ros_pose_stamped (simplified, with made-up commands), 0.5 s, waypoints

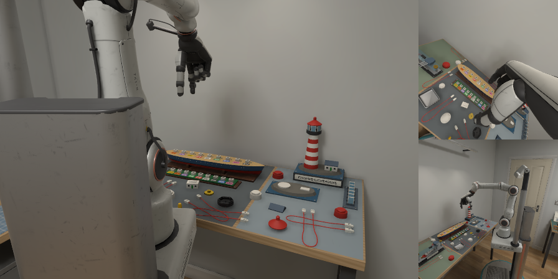R 537 -31 400, -7 7 -99, 98 -17 -8, 74, tips 22 1 177, 22 129 178, 9 62 106, -14 57 94, -30 55 85. Base. Camera -526 -235 534, 95 11 -29, 11 -99 -2
pose: {position: {x: 0.5374, y: -0.0307, z: 0.4004}, orientation: {x: -0.764, y: -0.643, z: 0.003, w: 0.052}}
gripper: {position: 0.0735}
thumb: {thumb_x: 0.0217, thumb_y: 0.0008, thumb_z: 0.1768}
index: {index_x: 0.0218, index_y: 0.1293, index_z: 0.1782}
middle: {middle_x: 0.0087, middle_y: 0.0619, middle_z: 0.1057}
ring: {ring_x: -0.0142, ring_y: 0.0569, ring_z: 0.0940}
little: {little_x: -0.0303, little_y: 0.0553, little_z: 0.0848}
base: {forward: 0.0000, left: 0.0000, turn_left: 0.000}

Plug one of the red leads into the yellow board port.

pose: {position: {x: 0.5365, y: -0.0496, z: 0.3263}, orientation: {x: -0.908, y: -0.393, z: -0.004, w: 0.147}}
gripper: {position: 0.0437}
thumb: {thumb_x: 0.0217, thumb_y: 0.0201, thumb_z: 0.1759}
index: {index_x: 0.0218, index_y: 0.1059, index_z: 0.1662}
middle: {middle_x: 0.0087, middle_y: 0.0619, middle_z: 0.1056}
ring: {ring_x: -0.0137, ring_y: 0.0576, ring_z: 0.0940}
little: {little_x: -0.0300, little_y: 0.0553, little_z: 0.0847}
